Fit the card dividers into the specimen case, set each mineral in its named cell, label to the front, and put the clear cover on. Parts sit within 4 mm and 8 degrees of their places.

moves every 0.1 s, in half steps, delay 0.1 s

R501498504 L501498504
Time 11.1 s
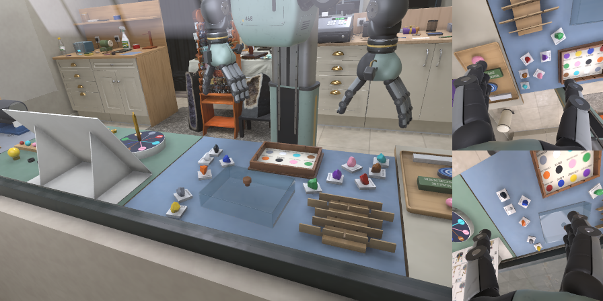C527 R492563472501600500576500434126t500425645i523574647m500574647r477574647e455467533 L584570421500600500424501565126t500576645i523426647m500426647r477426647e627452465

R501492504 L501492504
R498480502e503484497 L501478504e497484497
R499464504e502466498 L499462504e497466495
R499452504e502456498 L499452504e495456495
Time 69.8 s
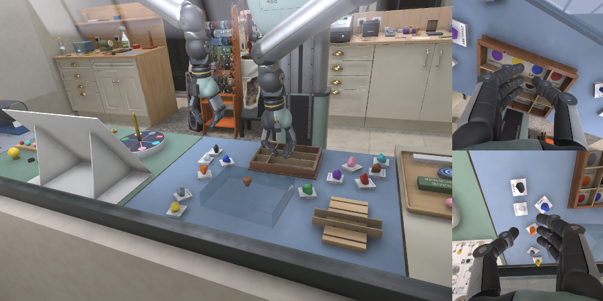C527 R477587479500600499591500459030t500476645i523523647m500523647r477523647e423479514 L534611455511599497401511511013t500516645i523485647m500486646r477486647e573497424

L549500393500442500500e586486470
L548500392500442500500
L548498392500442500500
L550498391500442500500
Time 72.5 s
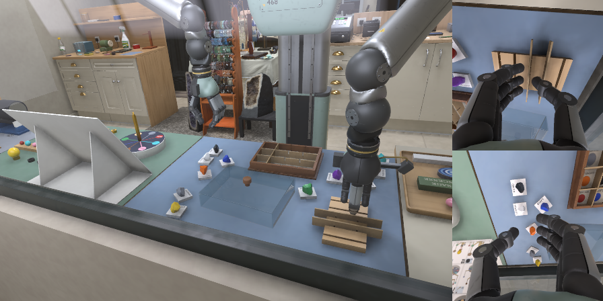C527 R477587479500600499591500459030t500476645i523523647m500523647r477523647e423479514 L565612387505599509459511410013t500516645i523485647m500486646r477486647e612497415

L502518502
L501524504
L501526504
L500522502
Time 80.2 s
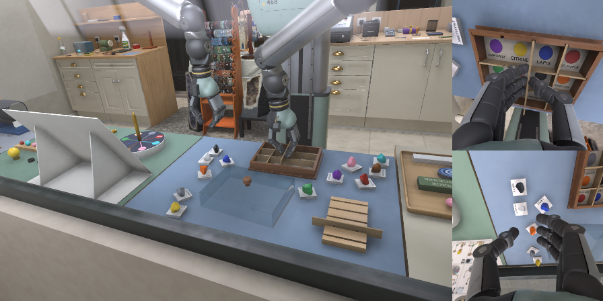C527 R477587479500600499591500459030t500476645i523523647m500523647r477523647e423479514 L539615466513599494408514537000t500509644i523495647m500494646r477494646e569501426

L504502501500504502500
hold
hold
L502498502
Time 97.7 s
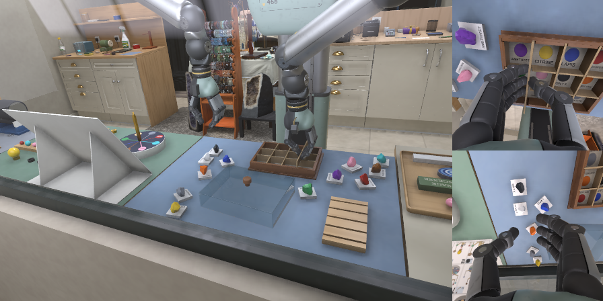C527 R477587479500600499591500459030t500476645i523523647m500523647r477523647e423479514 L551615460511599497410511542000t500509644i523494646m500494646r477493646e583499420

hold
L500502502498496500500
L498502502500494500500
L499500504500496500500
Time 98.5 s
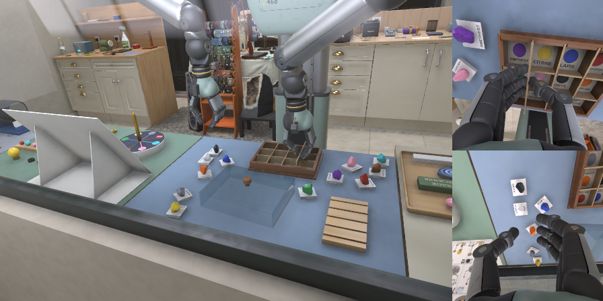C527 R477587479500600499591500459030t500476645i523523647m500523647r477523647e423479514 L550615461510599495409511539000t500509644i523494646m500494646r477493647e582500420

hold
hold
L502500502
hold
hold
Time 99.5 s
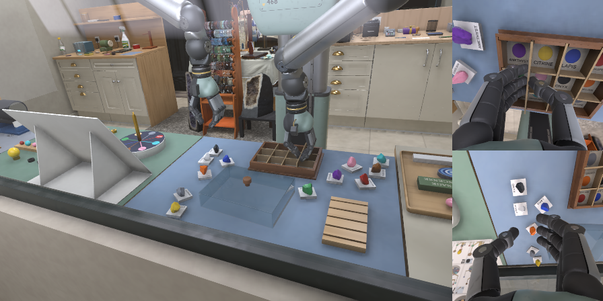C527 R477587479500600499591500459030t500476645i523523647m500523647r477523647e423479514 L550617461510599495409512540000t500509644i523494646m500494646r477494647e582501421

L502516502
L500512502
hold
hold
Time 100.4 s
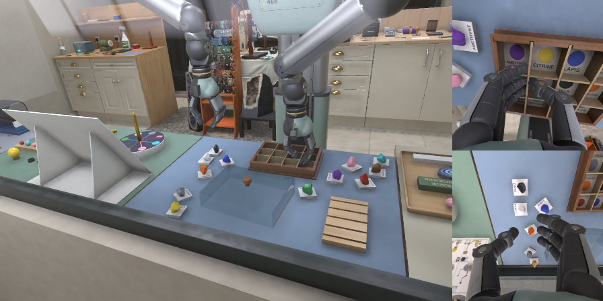C527 R477588480500600499595499468032t500475645i523524647m500524647r477524647e423479514 L550620461510599494409512540000t500509644i523493646m500493646r477493647e581504421

R507526521500418500500e495530505 Lt500501500i500499500m500499500r500499500
R507532525500406500500 Lt500501500r500499500
R506534527500402500500 Lt500503500i500497500m500497500r500497500
R505532525500402500500e496534511 L502498502t500506500i500494500m500495500r500494500
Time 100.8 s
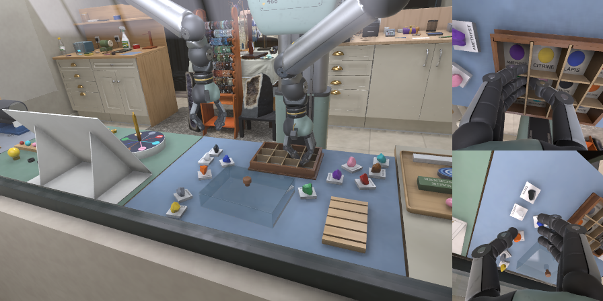C527 R478594484501600500597499526034t500474645i523525647m500525647r477525647e422485515 L550620461510599494409512540002t500511644i523492647m500492647r477492647e581504421

R507530525500402500500 L502490500m500495500
R507532525500402500500 L504480499500498500500t500503500m500496500
R507534525500408500500e502536510 L512470499500492500500
R507538523500418500500e500536510 L522464499500482500500t500502500i500498500m500497500r500498500
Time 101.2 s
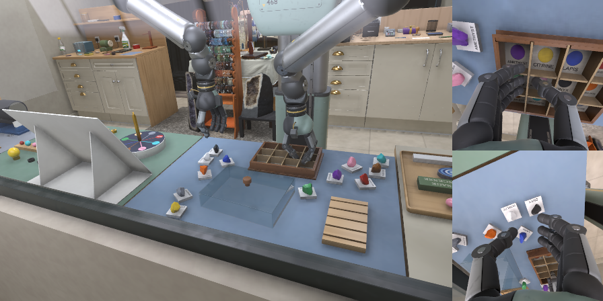C527 R479602489501600500554499584034t500473645i523525647m500525647r477525647e422491517 L550618460510599494409512540011t500516644i523486647m500487646r477486647e582502421

R505536522500438500500e501526506 L542466495500462502500t500505501i500494500m500494500r500495500
R504534518500456502500e504524499 L564474493501442504500t500508501i500491500m500491500r500491500
R506526511500476502500e502524502 L583484488501424504500r500493500
R506518507500492500500e500520508 L596494488501412504500t500505500
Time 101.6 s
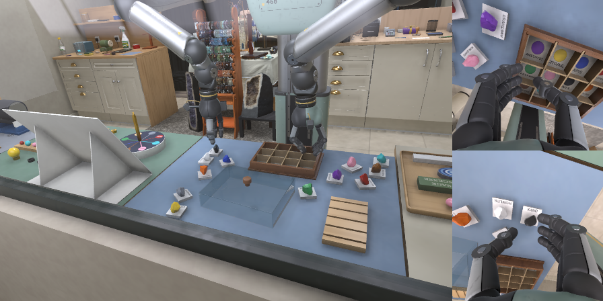C527 R479610494500600501508499600034t500473645i523525647m500525647r477525647e422497518 L559612460510599497401510514020t500520645i523482647m500481646r477482647e593499417

R503508503e498510509 L600498489501408506500r500498500
L600500489499406504500
R502498502 L602500489497404505500e655490526
L600500489497406505500
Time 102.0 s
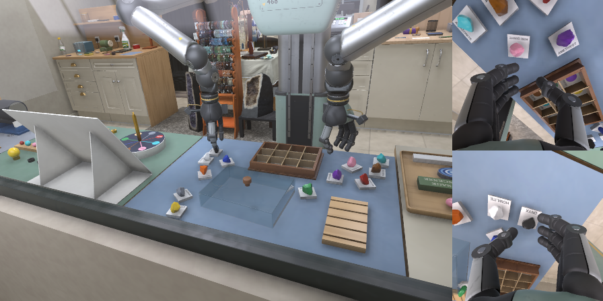C527 R480612494500600501505499600034t500473645i523525647m500525647r477525647e422500519 L580611457506600502415506448029t500524645i523477647m500477646r477477647e624498417

L600498489497408503500
L596500490496410501500
L582504491496422501500e624500582
L568504494496436501500e602508585
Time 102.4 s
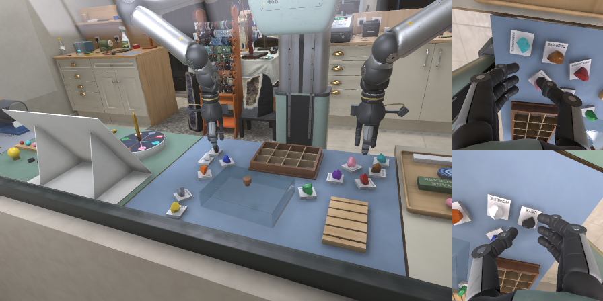C527 R480612495500600501505499600034t500473645i523525647m500525647r477525647e422500519 L602611454501600502469502405030t500524645i523477647m500477646r477477647e658496429

L546504494496458501500e562508562
L524504497498478500500e529504533
L510502498500490498500
hold
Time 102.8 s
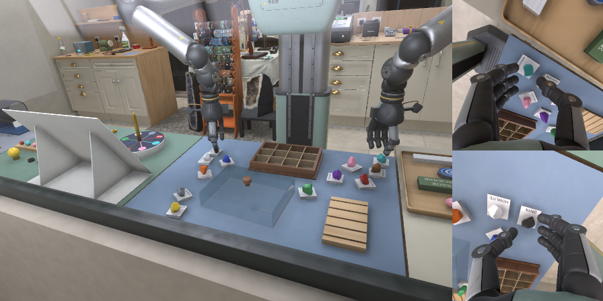C527 R480612495500600501505499600034t500473645i523525647m500525647r477525647e422500519 L612612454500600500504500400030t500524645i523477647m500477646r477477647e674497443

hold
hold
hold
hold
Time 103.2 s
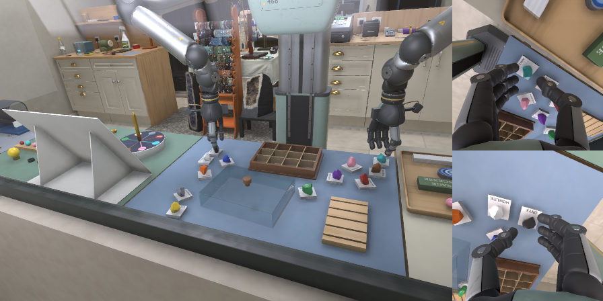C527 R480612494500600501505499600034t500473645i523525647m500525647r477525647e422500519 L613613453501600500505500400030t500524645i523477647m500477646r477477647e673497443

R498500502 L498500502
R497500503 L497500503
hold
hold
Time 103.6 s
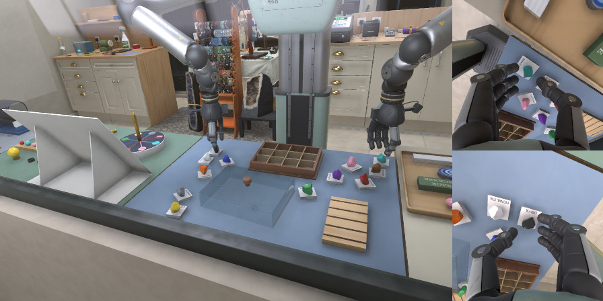C527 R480612495500600501505499600034t500473645i523525647m500525647r477525647e422500520 L612613453501600500505500400030t500524645i523477647m500477646r477477647e673497443

hold
R501506504500492500500
R501514504500486500500
R499522504498480500500
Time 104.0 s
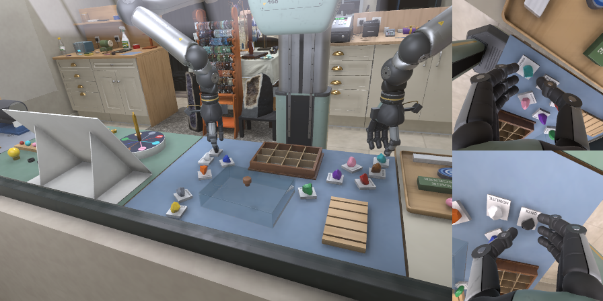C527 R480614495500600501501499600034t500473645i523525647m500525647r477525647e422500520 L612613453501600500505500400030t500524645i523477647m500477646r477477647e673497443

R499524504498478500500e505522505
R501520504500486500500e502524510
R501512504500494500500e500518510
R498506502e501510506
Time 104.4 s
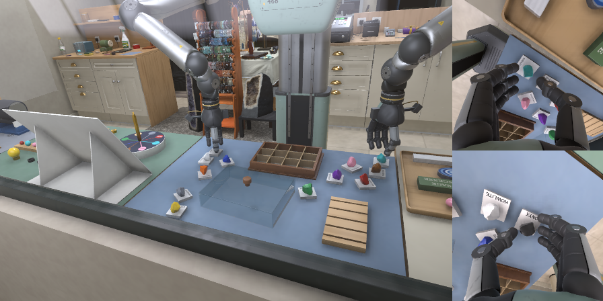C527 R479618495500600500489500599034t500473645i523525647m500525647r477525647e423504521 L612613453501600500505500400030t500524645i523477647m500477646r477477647e673497443

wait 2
Rt500501500i500498500m500498500r500498500
Rt500505500i500495500m500495500r500495500
Rt500508500i500491500m500491500r500491500
Rt500505500i500499500m500499500r500499500
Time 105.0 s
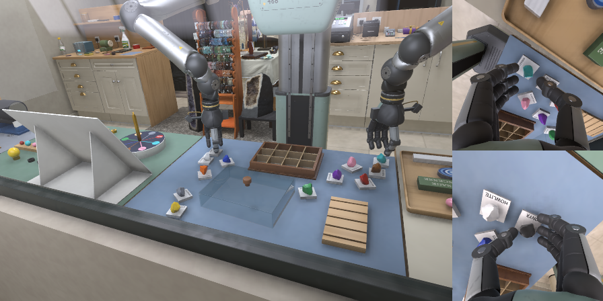C527 R479619495500600500488500599031t500474645i523523647m500523647r477523647e423506522 L612613453501600500505500400030t500524645i523477647m500477646r477477647e673497443

Rt500504499i500498499m500498499r500498499
Rt500506498i500498499m500497499r500498499
Rt500507497i500496499m500494498r500496499
R500494502t500506498
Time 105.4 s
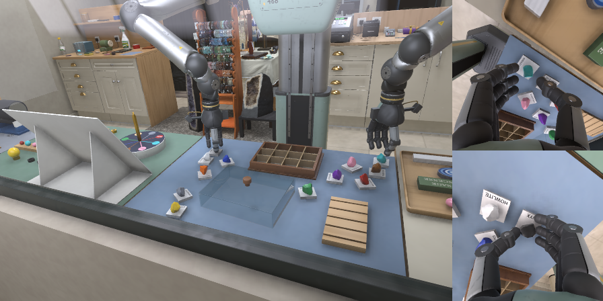C527 R479619495500600500488500599024t500479645i523519646m500521646r477519646e423506522 L612613453501600500505500400030t500524645i523477647m500477646r477477647e673497443

R500488502t500506498i500497499m500493498r500497499
R500482502
R500478502
R500480502i500499500m500492498r500499500
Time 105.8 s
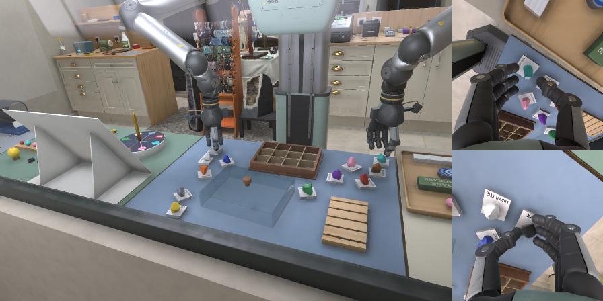C527 R479617495500600500488500599022t500481644i523516645m500521647r477516645e422505522 L612613453501600500505500400030t500524645i523477647m500477646r477477647e673497443

R500486502
hold
hold
hold
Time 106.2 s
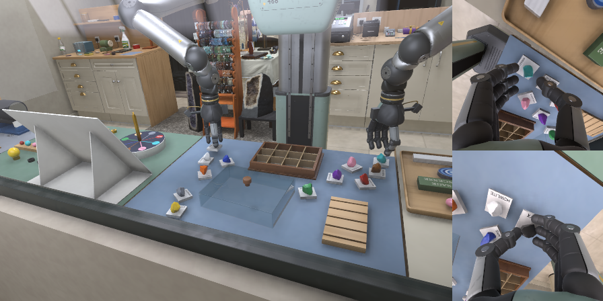C527 R479614495500600500488500599022t500481644i523515645m500521647r477515645e422503522 L612613453501600500505500400030t500524645i523477647m500477646r477477647e673497443

R508496498
R515492495
R528488488500502500500
R543484481500506500500
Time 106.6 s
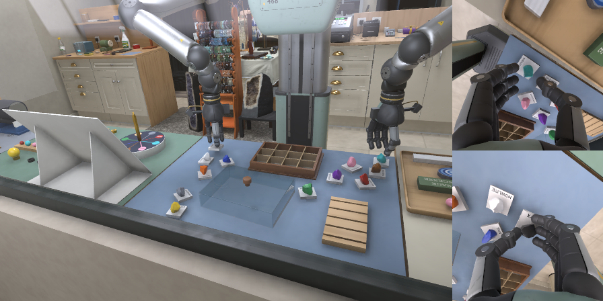C527 R482613494500600500489500599022t500481644i523515645m500521647r477515645e422503520 L612613453501600500505500400030t500524645i523477647m500477646r477477647e673497443

R558484475500518500500
R571484470500536500500
R581490466502558500500e555518415
R584494464502574500500e561522420
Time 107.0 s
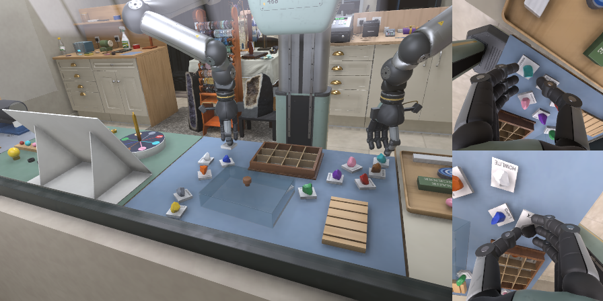C527 R495610488500600501509499600022t500481644i523515645m500521647r477515645e429506507 L612613453501600500505500400030t500524645i523477647m500477646r477477647e673497443

R588496463500588498500e567528429
R588498463500592498500e570512428
R592500460500596498500e577508428
R588500461500594498500e578500434
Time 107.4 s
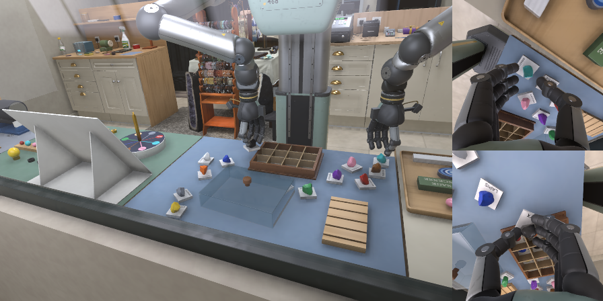C527 R515609479502600501568498574022t500481644i523515645m500521647r477515645e444510490 L612613453501600500505500400030t500524645i523477647m500477646r477477647e673498443

R579500467499586496500e567502451
R569498471497576497500e558510465
R551498481498556498500e545502472
R532498489500536498500e534488476
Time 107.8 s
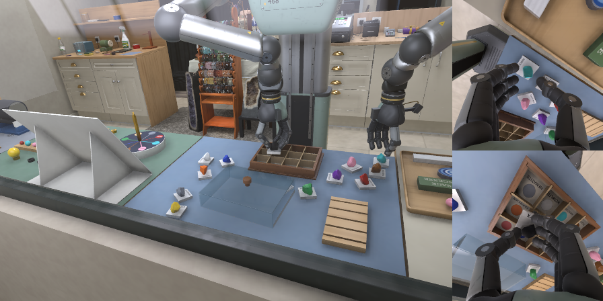C527 R532610472504600499598496522022t500481644i523515645m500521647r477515645e460511479 L613613453501600500505500400030t500524645i523477647m500477646r477477647e673498443

R513498495500518498500e516488488
hold
hold
hold
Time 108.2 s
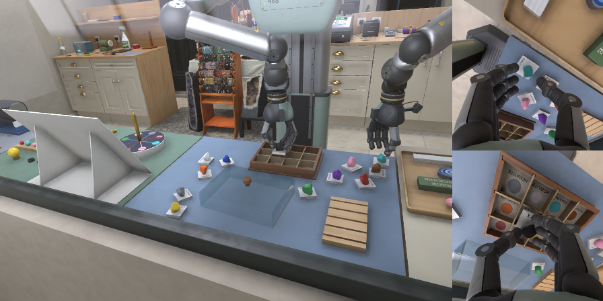C527 R535610471504600499599496510022t500481644i523515645m500521647r477515645e464510476 L612613453501600500505500400030t500524645i523477647m500477646r477477647e673497443

hold
hold
R498500502
R497502505
R497506505500500498500
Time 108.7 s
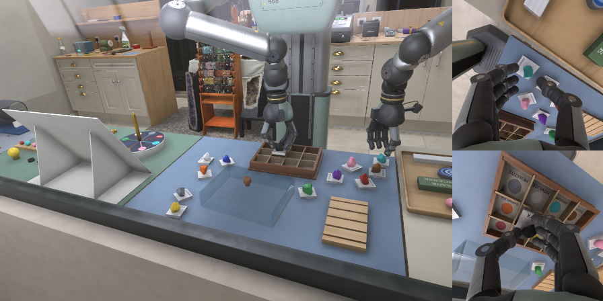C527 R534610471504600499599496510022t500481644i523515645m500521647r477515645e464510476 L612613453501600500505500400030t500524645i523477647m500477646r477477647e673497443

R497510507502500498500
R497512505
R498514502500500502500
R500516502499500504500
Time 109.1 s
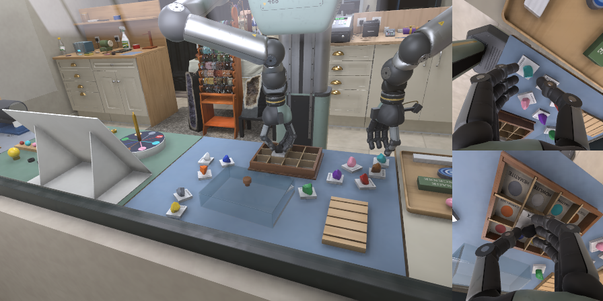C527 R534612471505600500599495510022t500481644i523515645m500521647r477515645e463511477 L612613453501600500505500400030t500524645i523477647m500477646r477477647e673497443

R503516503499500504500
R501512504
R498506502498500502500
R498502502t500504499m500491497
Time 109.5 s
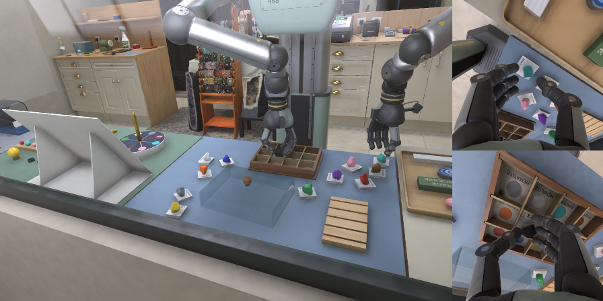C527 R534616472503600500599497510022t500481644i523515645m500521647r477515645e466514476 L613613453501600500505500400030t500524645i523477647m500477646r477477647e673497443

hold
hold
hold
Rt500505499m500492498
